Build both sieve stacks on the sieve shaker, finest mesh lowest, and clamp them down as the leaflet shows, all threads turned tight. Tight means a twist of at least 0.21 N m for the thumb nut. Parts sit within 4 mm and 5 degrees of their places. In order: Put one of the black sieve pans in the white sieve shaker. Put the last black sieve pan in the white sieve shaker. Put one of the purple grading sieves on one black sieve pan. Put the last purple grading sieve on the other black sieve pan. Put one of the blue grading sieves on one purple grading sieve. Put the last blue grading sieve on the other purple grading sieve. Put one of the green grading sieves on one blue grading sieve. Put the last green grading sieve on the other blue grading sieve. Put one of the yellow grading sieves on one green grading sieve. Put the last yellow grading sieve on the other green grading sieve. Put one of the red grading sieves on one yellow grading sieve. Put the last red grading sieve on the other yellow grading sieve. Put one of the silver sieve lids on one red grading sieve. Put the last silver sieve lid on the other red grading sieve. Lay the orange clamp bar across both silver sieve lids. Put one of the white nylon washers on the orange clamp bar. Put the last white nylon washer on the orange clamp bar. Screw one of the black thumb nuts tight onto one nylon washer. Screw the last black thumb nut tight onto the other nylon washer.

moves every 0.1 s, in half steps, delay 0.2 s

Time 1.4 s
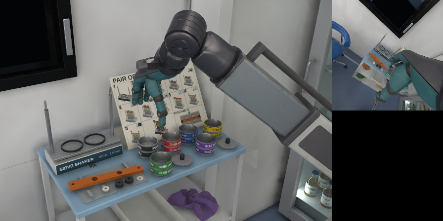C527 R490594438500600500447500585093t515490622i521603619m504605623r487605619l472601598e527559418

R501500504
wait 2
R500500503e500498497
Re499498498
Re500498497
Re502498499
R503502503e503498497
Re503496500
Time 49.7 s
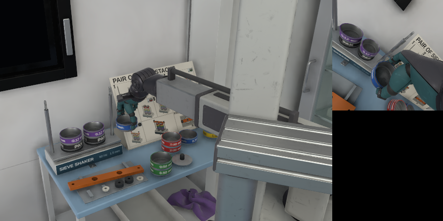C527 R460661548501600500446500584075t515501622i524593622m506590623r492529564l483531556e495611509

R394488482
R393492490
R392496499
R396500503
R404504504
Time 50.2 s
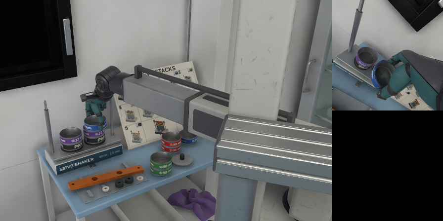C527 R432659544501600500446501584074t515501622i524592622m506590623r492529564l483531556e469609507

R426512502
R452518501
R476516502
hold
hold
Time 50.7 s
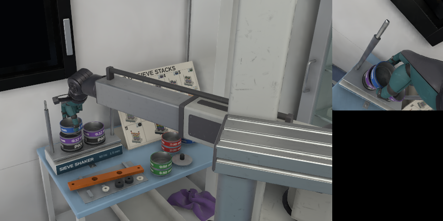C527 R414663544501600500446501584074t515501622i524592622m506590623r492529564l483531556e452612508

hold
hold
R501504504
R499510508
R499514508
R501514504
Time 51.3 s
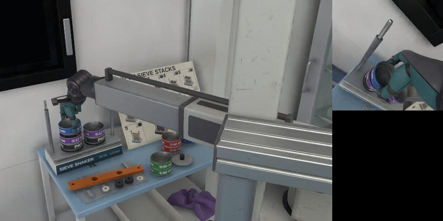C527 R414664545500600500446500584074t515501622i524592622m506590623r492529564l483531556e452613509

R501514502
R501512502t502522499
R501506502
hold
hold
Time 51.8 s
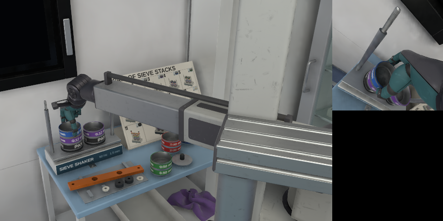C527 R413667545500600500446500584075t515501622i524592622m506589623r492529564l483531556e452616509

hold
Rt502516500i499493501m500495500r500500499
Rt500505500i500498500m500499500
R503500500t500499500i500501500m500501500r499500500
R503496500r499500500
R506480501t500499500m500501500r500500499
R510464499t500499500i500501500m500501500r500500499
R530452493t500497500i500503499m500503500
R553452485t500494500i500506499m500509500r500500503l500500502
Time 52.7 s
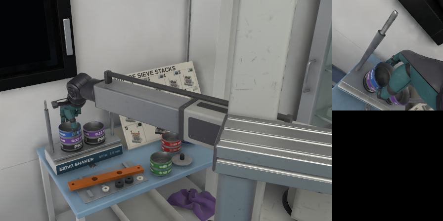C527 R414664545500600500446500584079t515499622i524594622m506592623r492529564l483531556e452613509

R579464479t500492500i500508498m500512500r500501507l500499506
R597482476m500510500r500501505l500500510
R609496485r500500503l500500505
R611504496r499501503l500502508
R611510512i499501500r499501503
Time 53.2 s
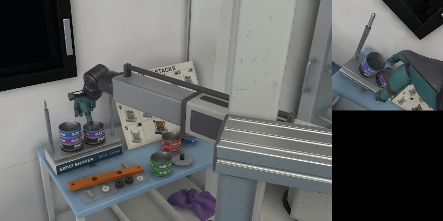C527 R434656540500600500446500584093t515490622i524603619m506605623r492530571l482531564e472607503

R607514523r500501503
R603518536r500501503
R601520546
R599520550r500500502
R598520552
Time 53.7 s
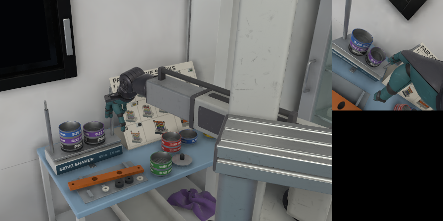C527 R461661547500600500446500584093t515490622i524604619m506605623r492531577l482532570e496610507

R598520552l500500501
R599520553
R597520554
R596522553
R596522553
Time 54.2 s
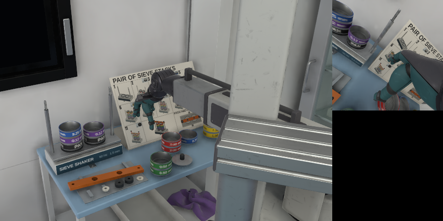C527 R486666560500600500446500584093t515490622i524604619m506605623r492531579l482532571e518615518

R598522552
R599522553
R596522553
R593530553
R589540548
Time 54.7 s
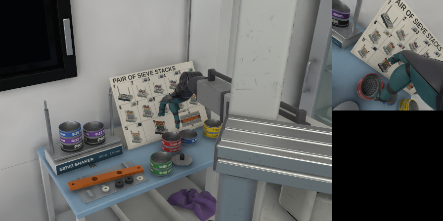C527 R510672574500600499446500584093t515490622i524604619m506605623r492531579l482532571e538620530

R574552540
R556558529
R531554516
R512542505
R503524500502502499500
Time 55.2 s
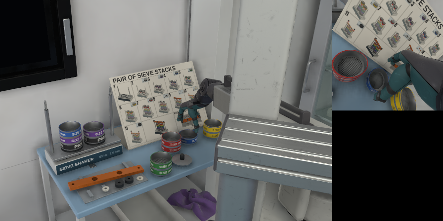C527 R526685583500600499446500584093t515490622i524604619m506605623r492531579l482532571e552631538

hold
hold
hold
hold
R500518500
R500536500
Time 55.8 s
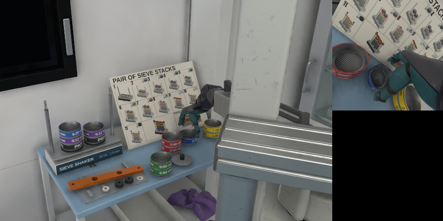C527 R527688583500600500446500584093t515490622i524604619m506605623r492531579l482532571e551634538

R500540500
R500532500
R500520500
hold
R503498500
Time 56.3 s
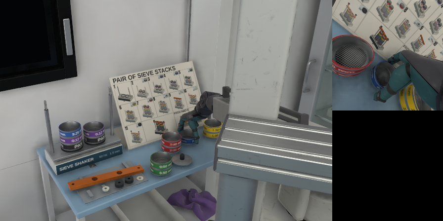C527 R526696583500600500446500584093t515490622i524604619m506605623r492531579l482532571e551641538

hold
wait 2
Rt500503500i500497501m500496500
Rt500507500i500494502m500493500
Rt500510500i500491503m500490500
Rt500510500i500490503m500490500
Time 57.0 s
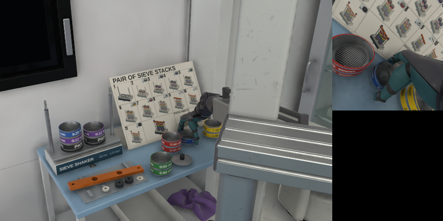C527 R526696582500600500446500584093t515492622i523602620m506603623r492531579l482532571e551640538

Rt500501500i500499500m500499500r500500499
Rt500505501i500499500m500499500r500499497l501500498
Rt500513501i500496501m500496500r500499496l502499496
Rt501517500i500493501m500493500r500499496
R501488502t501514500r500499496l502499496
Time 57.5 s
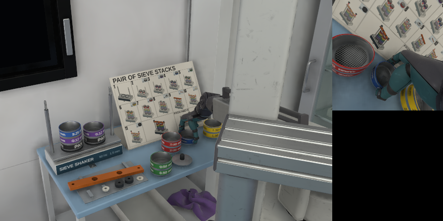C527 R526696582500600500446500584079t515500623i524595622m506595623r492531577l482532569e551640538

R501468502t501517499i499488502m500492500r500499496l502499496
R496442498t501519498i499486502m500489499r500499496l501499496
R489420493r500499496l501499496
R476410486i499488502m500492500r500499496
R461416478m500493500r500499496l500500498
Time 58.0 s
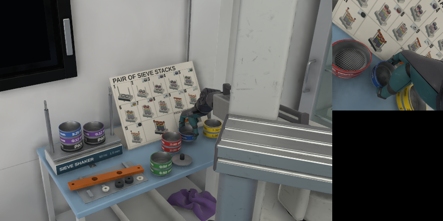C527 R525688582500600500446500584075t515502622i524593622m506590623r492529572l484530562e550631537

R442430468t501520499i499490501r500499496
R424446459
R414462452t502521499i499489501m500493499r500500496l501501499
R405474449
R401482447
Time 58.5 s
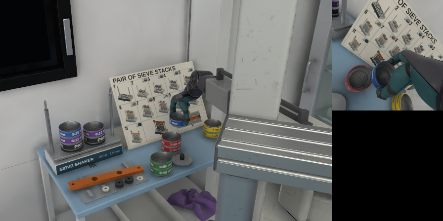C527 R511670574500600500447500584075t515502622i524593622m506590623r492528567l483530559e536617529

R401486447t502520499i499491501l500501499
R403486446t501516500i499493502m500495500r499500497
R403484446498498501500t501514500i499494501m500496500
R401484447t501512500i499494501m500497500r500501498
R401484447t501515500i499491502m500495500
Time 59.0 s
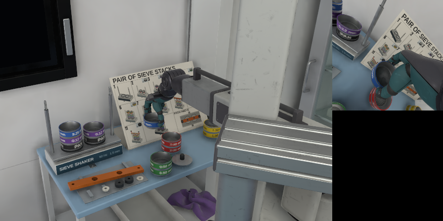C527 R485666560501600500447500585075t515502622i524594622m506590623r492528564l483531556e514614517

R400484448t501520499i499489502m500493500
R401484450t501521499m500492500
R399484459t501522499
R397480474t501521499
R405478501
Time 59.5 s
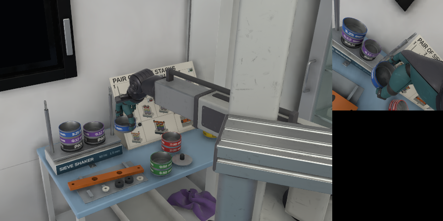C527 R459662546501600500446501584075t515501622i524593622m506590623r492529564l483531556e491611506

R421478530
R438486554
R452498564
R468512555
R483528533
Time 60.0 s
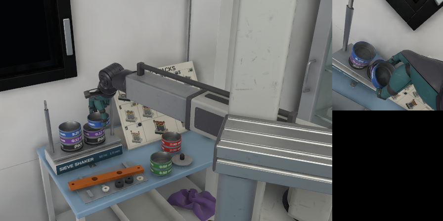C527 R437658551501600500446501584075t515502622i524593622m506590623r492529564l483531556e472608515

R496528514
R501514504
hold
hold
R501508502
